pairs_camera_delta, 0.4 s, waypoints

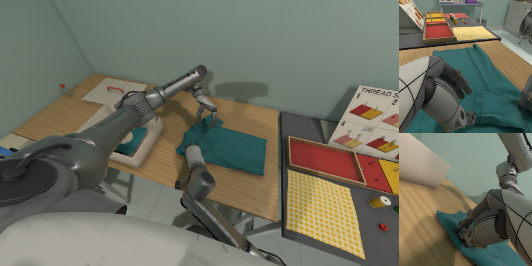R -48 102 729, -11 14 98, -18 -98 12, 0, tips 19 54 132, 28 57 137, 5 41 129, -11 51 132. L 27 -41 769, -18 93 31, -95 -24 19, 30, tips 15 -28 134, 25 -74 135, 6 -74 135, -11 -74 131. Base. Head 18 52. Camera 655, 0 -61 -79

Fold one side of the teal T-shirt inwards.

R: position x=+0 y=-2 z=-4 rotation rx=-0.4 ry=+0.1 rz=+0.3 thumb thumb_x=-4 thumb_y=-17 thumb_z=+1 index index_x=-3 index_y=+7 index_z=-1 middle middle_x=+1 middle_y=+26 middle_z=+6 ring ring_x=+0 ring_y=+16 ring_z=+0 | L: position x=-3 y=-1 z=-1 rotation rx=+1.3 ry=-0.9 rz=-1.9 grip=+19 thumb thumb_x=-2 thumb_y=+11 thumb_z=+0 index index_x=+0 index_y=-11 index_z=+0 middle middle_x=+0 middle_y=-11 middle_z=+0 ring ring_x=+0 ring_y=-11 ring_z=+0 | base forward=+0 left=+0 turn_left=+0.0
